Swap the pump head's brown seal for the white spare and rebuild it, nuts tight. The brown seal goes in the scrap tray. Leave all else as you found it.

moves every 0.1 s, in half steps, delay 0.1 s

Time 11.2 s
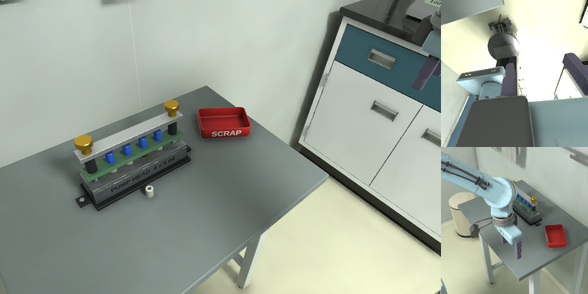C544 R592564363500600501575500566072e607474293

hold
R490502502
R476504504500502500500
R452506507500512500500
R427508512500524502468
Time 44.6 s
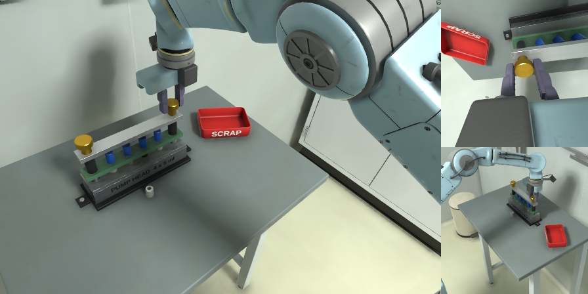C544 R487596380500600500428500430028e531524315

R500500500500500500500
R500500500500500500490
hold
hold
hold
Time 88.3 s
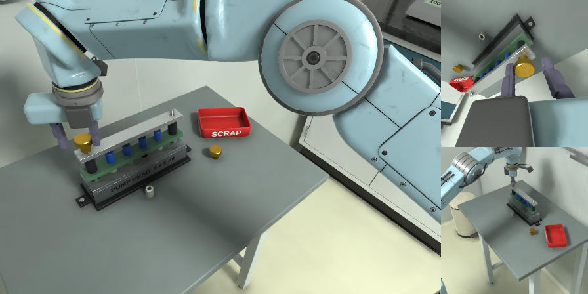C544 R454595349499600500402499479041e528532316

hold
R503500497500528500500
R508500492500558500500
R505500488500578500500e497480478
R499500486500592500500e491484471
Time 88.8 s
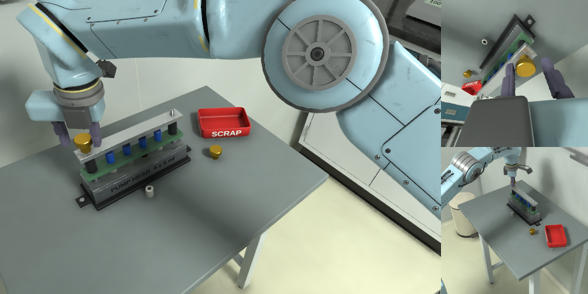C544 R455595348499600500400499507041e528529314

R494500485500600500500
R493500487500604500500
R489500488500602500500
R485500487500604500500
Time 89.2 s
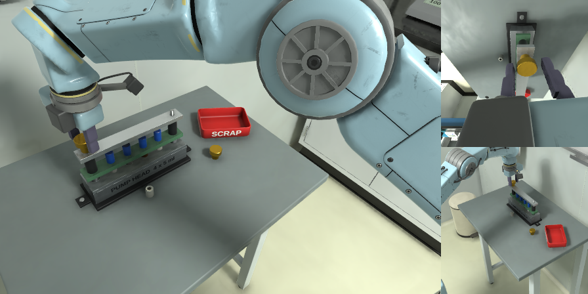C544 R453595345499600500432500574041e525528309

R486500493500606500500
R485500497500606500500
R484500500500608500500
R482502502500608498500
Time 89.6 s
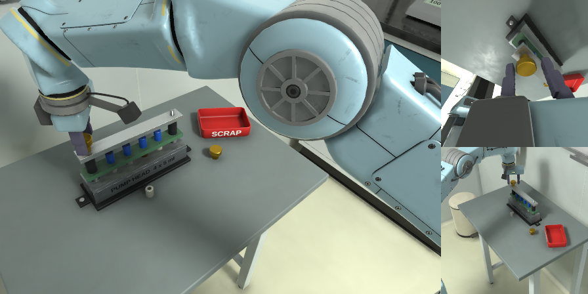C544 R450595344499600500506500600041e521531305

R483500506500608498500
R486502510500610500500
R488500511500610500500
R491500514500608500500
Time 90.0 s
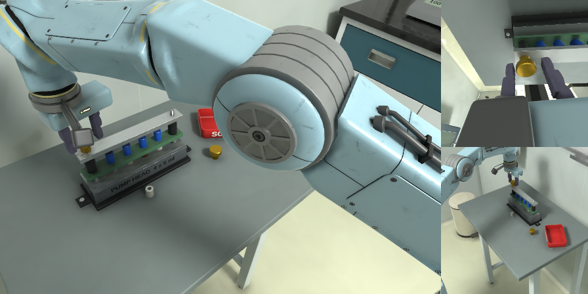C544 R447595345499600500578501563041e517539304

R494502516500606502500
R497500515501606504500
R500498516501604504500
R504500516499602504500
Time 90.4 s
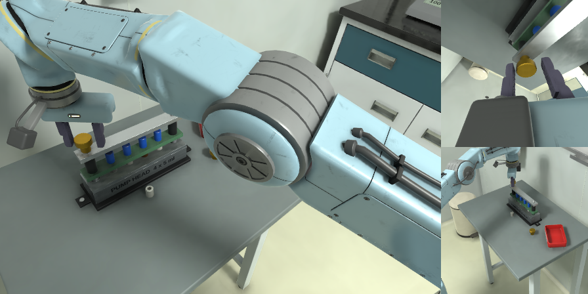C544 R446595348498600501599502487041e516543305

R508500517499604502500
R512498514498606500500
R513502511498608499500
R514502509496610499500
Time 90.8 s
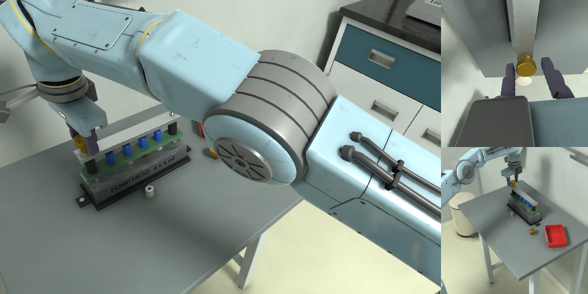C544 R448595352498600501560502420041e516542305

R515500504498608499500
R516498500498606499500
R513500495500598500482
R511500493500582500500
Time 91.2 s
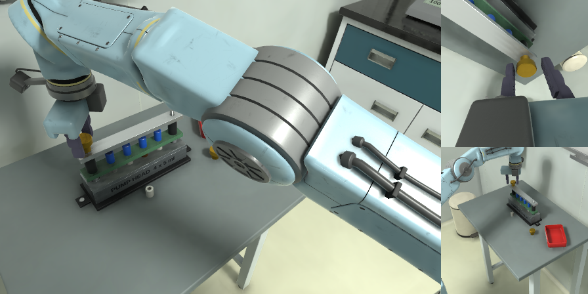C544 R451595352499600500483500401040e516539302

R506500492500560500500
R503498497500530500500
hold
hold
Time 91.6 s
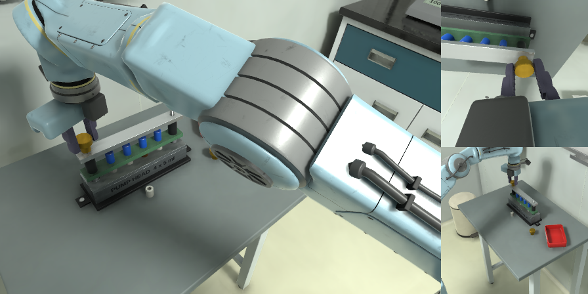C544 R452596351499600500450499414029e515537300

R500498500500498500490
hold
R498500500500490500500
R496500501500464500500
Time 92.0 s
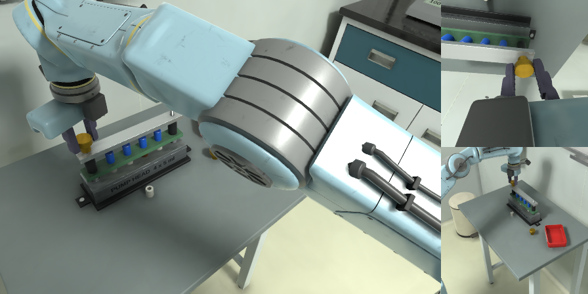C544 R452596351500600500452500412028e515537300

R492500502500436500500
R490500502500416500500
R488500501500402500500
R487500497500396500500
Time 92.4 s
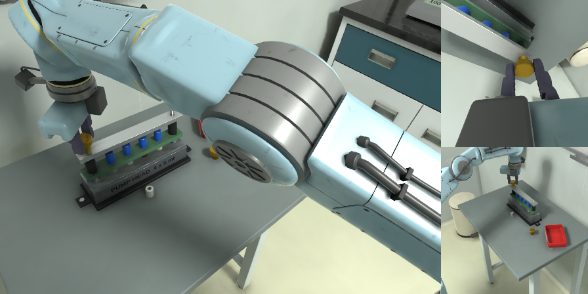C544 R450596351499600500511500401028e516540303

R488500495500398500500
R490500492500396500500
R492500492500396500500
R493500489500396500500
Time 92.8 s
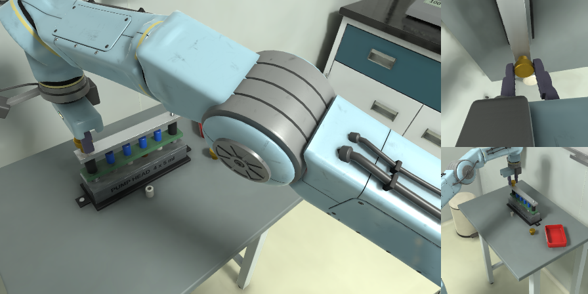C544 R448595350499600500571500430028e516543305

R495500489500396500500
R499500486500392500500
R501500487500392500500
R505500486500394500500
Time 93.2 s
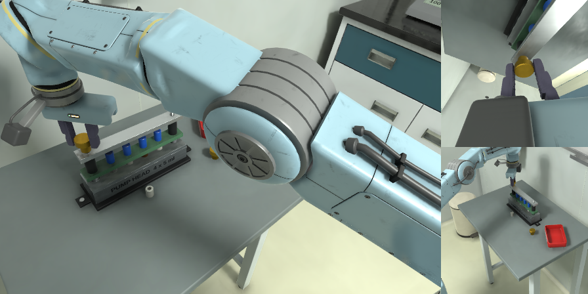C544 R447595348499600500599501512028e517541305

R507500488500392500500
R510500489500392500500
R512500491500390500500
R513500495500392500500
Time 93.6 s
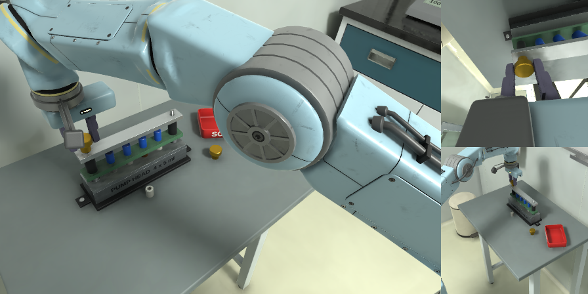C544 R448595345499600500559501581028e519535305

R516500496500392500500
R516500498500392500500
R515500503500392500500
R514500505500392500500
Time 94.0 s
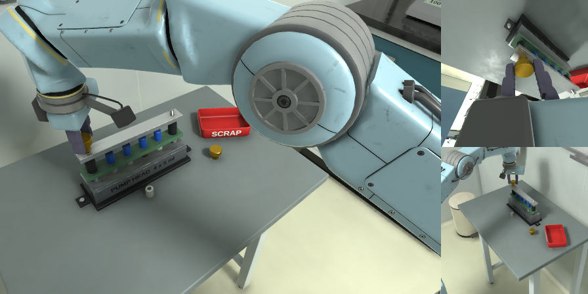C544 R450595344499600500491500600028e522531307

R514500507502394500500
R513500509502396500500
R509500510500398500500
R507500513500398500500
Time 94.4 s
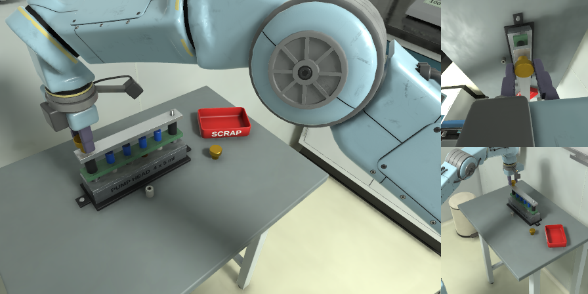C544 R453595346499600500416500555028e526529311

R505500513500400500500
R503500512500408500500e510512524
R500500510500422500500e510514522
R500500508500446500512
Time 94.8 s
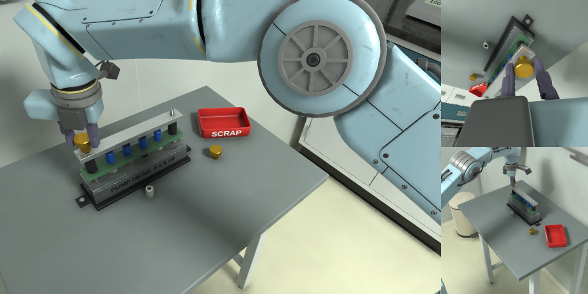C544 R454595348499600500400499496028e527530315

R501500504500476500500
hold
hold
hold
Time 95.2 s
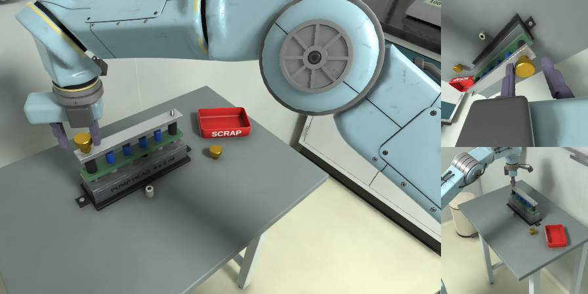C544 R454595349499600500402499479041e528531316

hold
R503500497500528500500
R506500492500558500500
R505500488500580500500e497478478
R501500485500592500500
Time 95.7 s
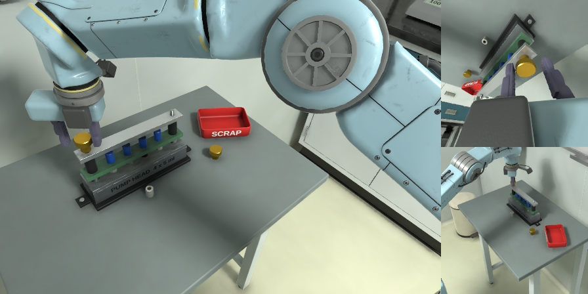C544 R455595348499600500400499508041e528529314

R494498485500598500500
R490500486500604500500
R489500488500604500500
R487500489500602500500
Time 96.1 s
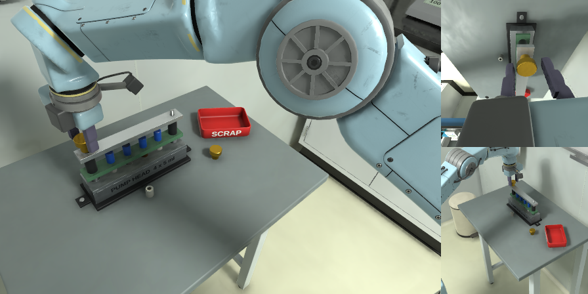C544 R453595344499600500432500574041e525527309

R486500493500606500500
R483500496500610500500
R482500500500610500500
R484500502500608498500
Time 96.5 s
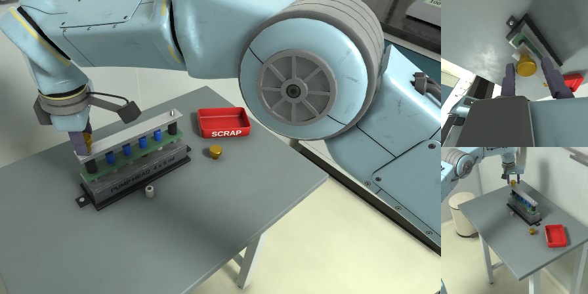C544 R451595343499600500496500600041e522530306

R484500504500608500500
R486502510500608500500
R489500513500610500500
R489502515500610500500
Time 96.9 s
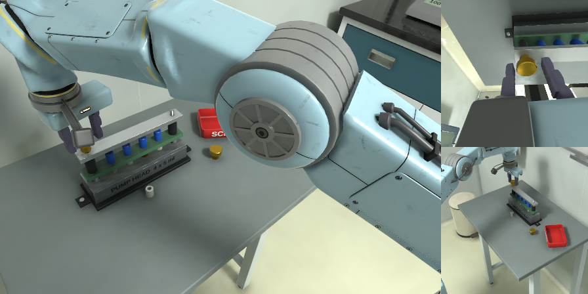C544 R447595345499600500578501563041e517538304

R494500516500606502500
R498500517501604504500
R502498516499604504500
R504500516499604504500
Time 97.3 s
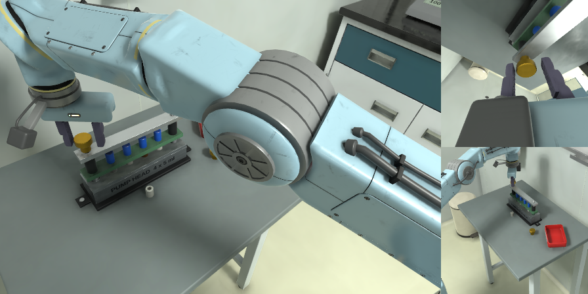C544 R446595349498600501599502488041e516542305

R506502517499606502500
R510500514498606500500
R513500511498606499500
R516500508495606497500
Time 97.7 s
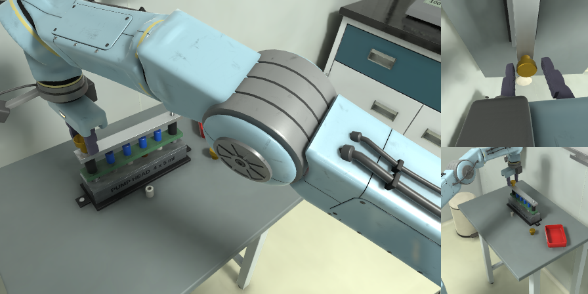C544 R448595352498600501560503420041e516542305

R515500504496604499500
R515502501500600500500
R513500495500596500482
R511498493500584500500
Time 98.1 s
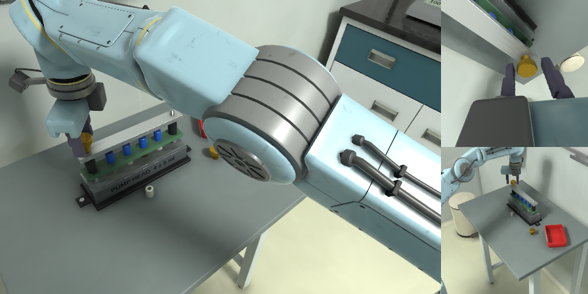C544 R451595352499600500487500401041e516539302

R507500494500566500500
R503498495500536500500
hold
R500498500
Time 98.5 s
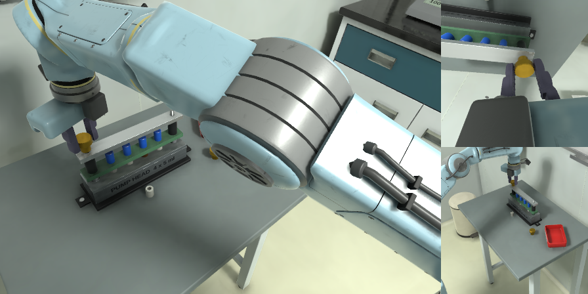C544 R452595351499600500450499414029e516537300

hold
R500498500500500500490
hold
hold
hold
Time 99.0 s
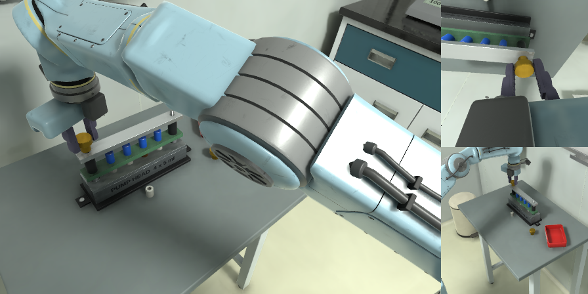C544 R452595351499600500450500414028e516537300

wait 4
R497496503500472500500
R493498504500442500500
R490498502500418500500
R488498501500404500500
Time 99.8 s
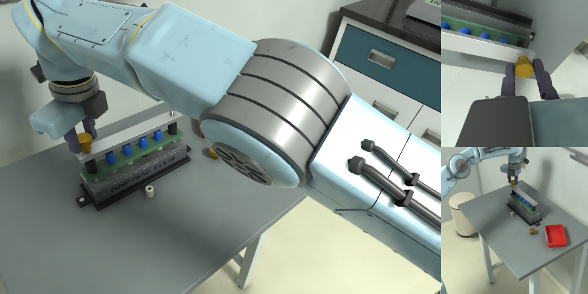C544 R452595351499600500469500405028e516538301

R487498499500398500500
R489498497500396500500
R490498494500396500500
R492498492500396500500
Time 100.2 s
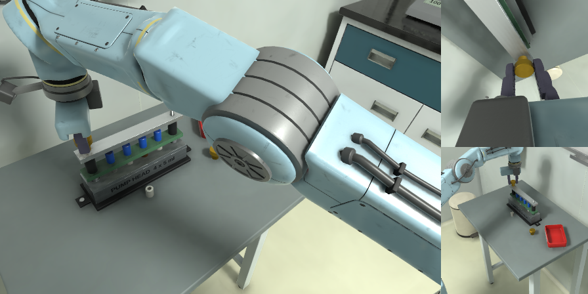C544 R449595351499600500551500414028e516542305

R493498489500396500500
R495498489500396500500
R497498488500396500500
R501498487500392500500
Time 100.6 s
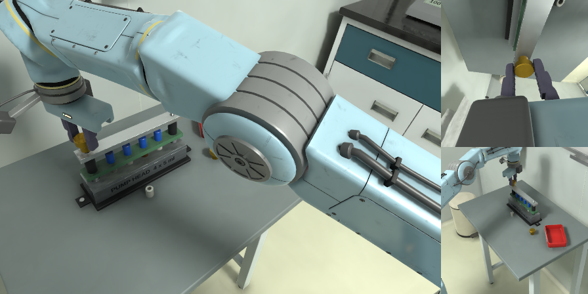C544 R447595349499600500597501475028e516542305

R503498487500392500500
R507498488500392500500
R510498489500390500500
R512498491500392500500
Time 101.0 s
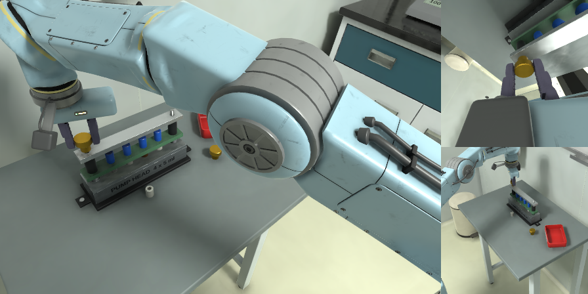C544 R447595346499600500584501554028e518537305

R513498493500392500500
R516498496500390500500
R516498498500390500500
R515498503500392500500
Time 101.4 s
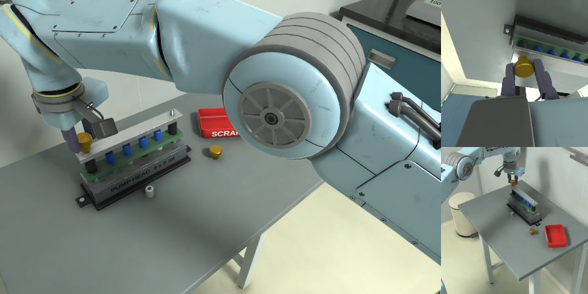C544 R450595344499600500517501599028e521531306

R515498504500392500500
R514498507500394500500
R513498509502396500500
R511496512502398500500
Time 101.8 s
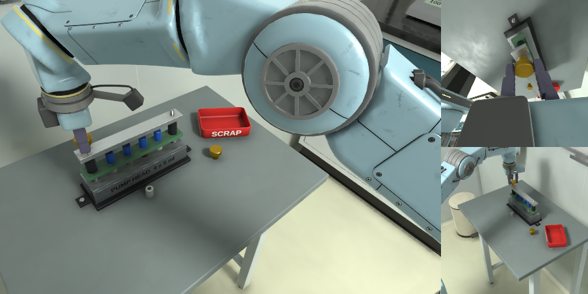C544 R452595345499600500441500580028e525529310

R507494513500398500500
R505496513500400500500e515508529
R503498512500404500500e517514537
R503496512500416500500e513514528
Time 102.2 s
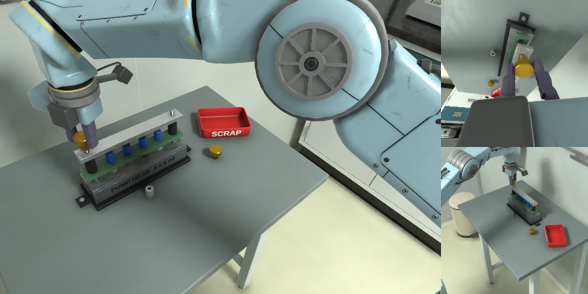C544 R454594347499600500401499517028e528530316

R500496508500438500500
R499500502500468500500
R500500500
hold
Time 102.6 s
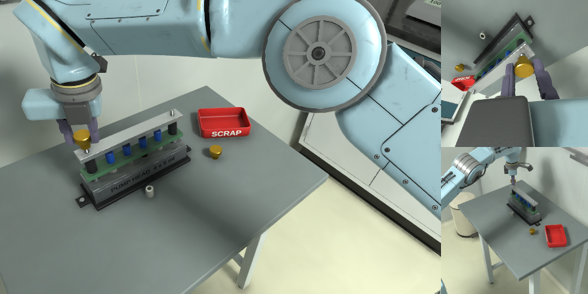C544 R454593349499600500402499479028e528532317

R500498500
R500494500
R500484500
R503476495500506500500
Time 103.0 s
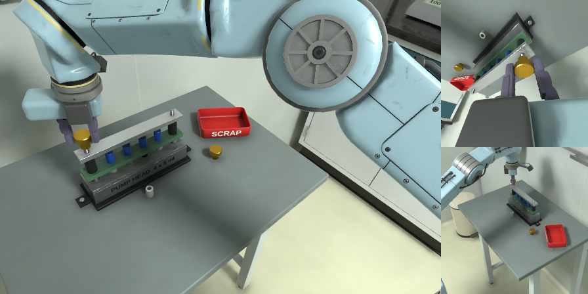C544 R454593349499600500402499479028e529531317

R512484481500522500500
R519498467500544500500
R523508466500566500500e509448467
R521514468500584500500e496450448
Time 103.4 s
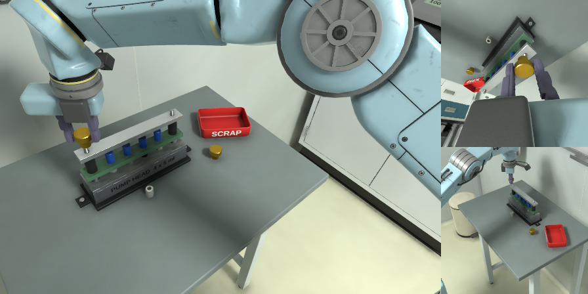C544 R457591344499600500400499503028e531522313

R518514473500592500500e495462452
R515516478500594500500
R513520478500596500500
R513522478500598500500
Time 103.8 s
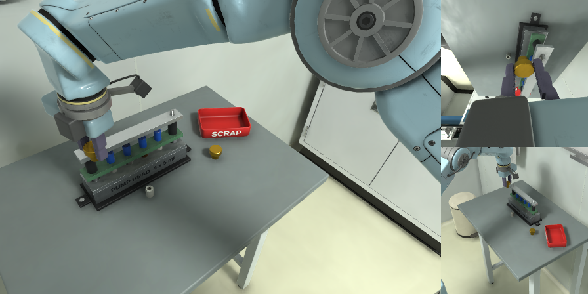C544 R460594338499600500425500566028e530516305

R514522480500598500500
R512526481500598500500
R510532483500596500500
R510540483500594500500
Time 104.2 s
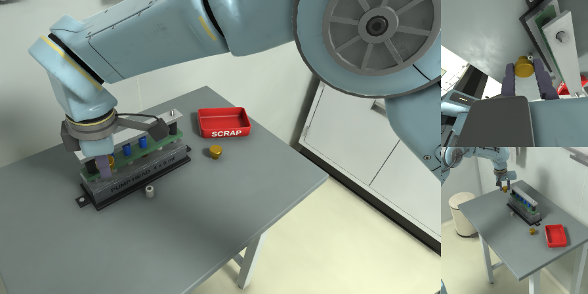C544 R463600334499600500490500599028e528514299

R507558488500574500500
R504576493500550500500
R501580498500524500500
R501572498
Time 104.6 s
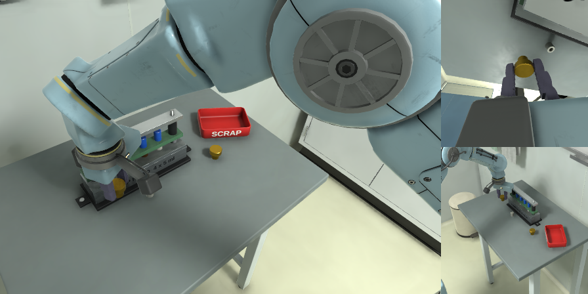C544 R464614331499600500537501593028e523520297

R500550500
R500530502
R500512500
hold
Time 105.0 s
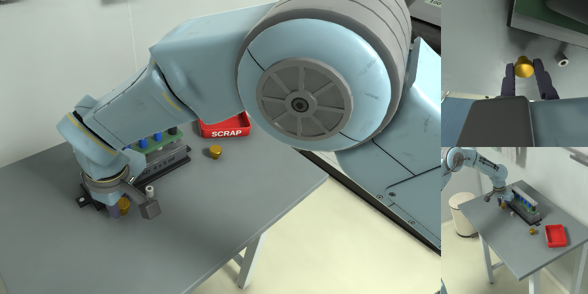C544 R464624331499600500538501592028e521524298

hold
hold
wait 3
R500506500
R498510500
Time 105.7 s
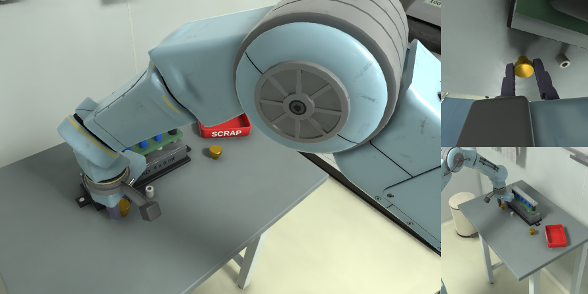C544 R464625331499600500538501593028e521525298

R498514499
R500512498500502498512
R502508500
R500502502500500500500
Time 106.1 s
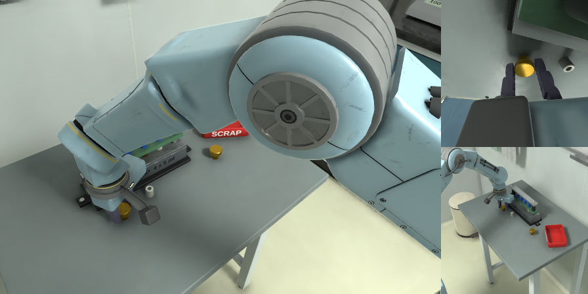C544 R464627331499600500539501592035e520526298

hold
hold
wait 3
R500502498
hold
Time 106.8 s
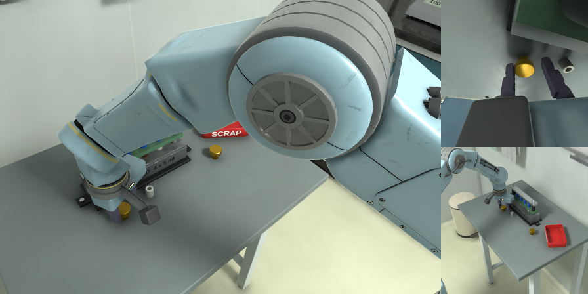C544 R464627331499600500538501592041e520527299

hold
hold
R500492498
R499480496
R499460496502498500500
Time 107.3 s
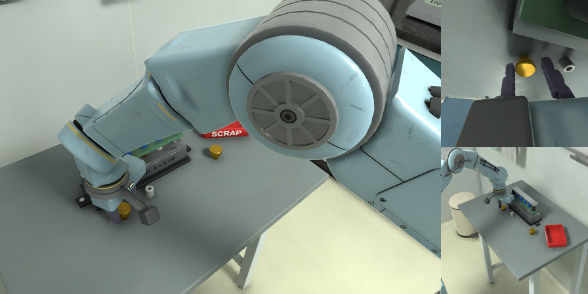C544 R464625331499600500538501592041e520525298

R500444500500496500500
R501422504500484500500
R503410512500470500500
R502404518500454500500
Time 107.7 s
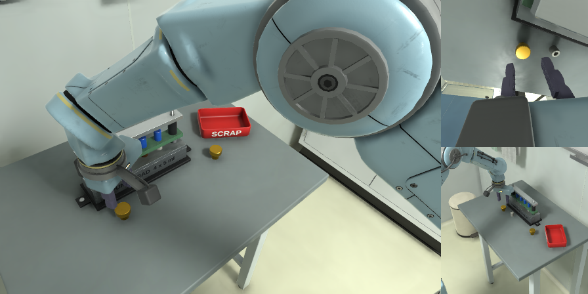C544 R464609331499600500527500596041e525517297

R505404528500442500497
R507410539500434500500
R510418551500430500500
R514440567500432498500
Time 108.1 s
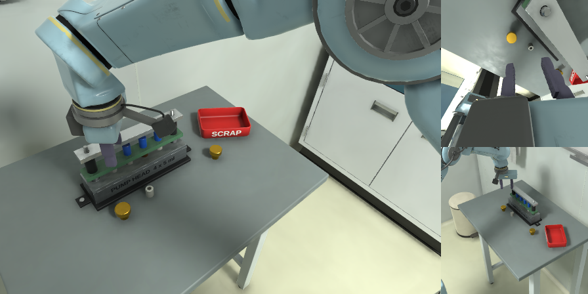C544 R466589340499600500479499598041e533510303

R516462576500436498500
R514498577500446500500
R513526569500456500500
R510546549500470500500
